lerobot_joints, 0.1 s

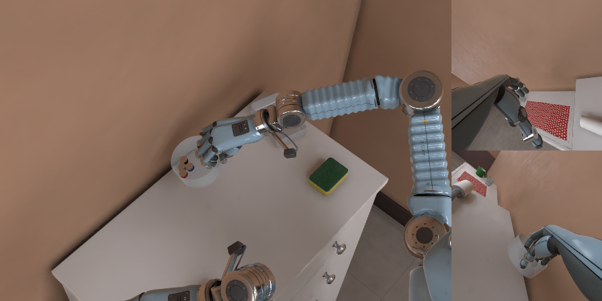R joints 62 117 -75 103 114 -22 -15, 492 -496 142, 6 -13 -99, 99 15 4, 2, tips 17 76 125, 25 95 127, 6 94 126, -11 91 122, -28 97 106. L joints 103 38 -50 81 57 -97 58, 620 -3 348, 0 0 -100, -100 0 0, 108, tips 16 -23 126, 25 -155 127, 6 -155 127, -11 -156 122, -28 -156 103. Torso joints 427. Camera 526 441 1526, -3 -57 -82, -100 3 2
{"right_j1.pos": 61.9, "right_j2.pos": 116.8, "right_j3.pos": -74.7, "right_j4.pos": 103.1, "right_j5.pos": 113.5, "right_j6.pos": -21.9, "right_j7.pos": -15.2, "right_grip.pos": 2, "right_thumb_x.pos": 16.6, "right_thumb_y.pos": 75.6, "right_thumb_z.pos": 124.9, "right_index_x.pos": 24.7, "right_index_y.pos": 94.7, "right_index_z.pos": 126.9, "right_middle_x.pos": 6.3, "right_middle_y.pos": 94.4, "right_middle_z.pos": 126.4, "right_ring_x.pos": -11.1, "right_ring_y.pos": 91.5, "right_ring_z.pos": 122.2, "right_little_x.pos": -27.6, "right_little_y.pos": 97.1, "right_little_z.pos": 105.8, "left_j1.pos": 103.5, "left_j2.pos": 37.6, "left_j3.pos": -49.8, "left_j4.pos": 81.5, "left_j5.pos": 56.8, "left_j6.pos": -96.6, "left_j7.pos": 57.6, "left_grip.pos": 100, "left_thumb_x.pos": 16.1, "left_thumb_y.pos": -22.9, "left_thumb_z.pos": 126.3, "left_index_x.pos": 24.9, "left_index_y.pos": -155.2, "left_index_z.pos": 127.3, "left_middle_x.pos": 6.5, "left_middle_y.pos": -155.1, "left_middle_z.pos": 127.3, "left_ring_x.pos": -11.3, "left_ring_y.pos": -155.9, "left_ring_z.pos": 122.4, "left_little_x.pos": -27.9, "left_little_y.pos": -155.7, "left_little_z.pos": 103.1, "t1.pos": 426.8}

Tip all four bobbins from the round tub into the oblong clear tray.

{"right_j1.pos": 65.4, "right_j2.pos": 122.4, "right_j3.pos": -78.4, "right_j4.pos": 103.0, "right_j5.pos": 116.3, "right_j6.pos": -27.5, "right_j7.pos": -21.9, "right_grip.pos": 0, "right_thumb_x.pos": 16.4, "right_thumb_y.pos": 81.3, "right_thumb_z.pos": 123.5, "right_index_x.pos": 23.7, "right_index_y.pos": 89.8, "right_index_z.pos": 125.5, "right_middle_x.pos": 6.3, "right_middle_y.pos": 94.6, "right_middle_z.pos": 126.2, "right_ring_x.pos": -11.1, "right_ring_y.pos": 90.0, "right_ring_z.pos": 121.6, "right_little_x.pos": -27.8, "right_little_y.pos": 96.4, "right_little_z.pos": 106.4, "left_j1.pos": 103.9, "left_j2.pos": 37.5, "left_j3.pos": -49.7, "left_j4.pos": 81.2, "left_j5.pos": 56.9, "left_j6.pos": -96.7, "left_j7.pos": 57.5, "left_grip.pos": 100, "left_thumb_x.pos": 16.1, "left_thumb_y.pos": -22.9, "left_thumb_z.pos": 126.3, "left_index_x.pos": 24.9, "left_index_y.pos": -155.2, "left_index_z.pos": 127.3, "left_middle_x.pos": 6.5, "left_middle_y.pos": -155.1, "left_middle_z.pos": 127.3, "left_ring_x.pos": -11.3, "left_ring_y.pos": -155.9, "left_ring_z.pos": 122.4, "left_little_x.pos": -27.9, "left_little_y.pos": -155.7, "left_little_z.pos": 103.1, "t1.pos": 424.1}
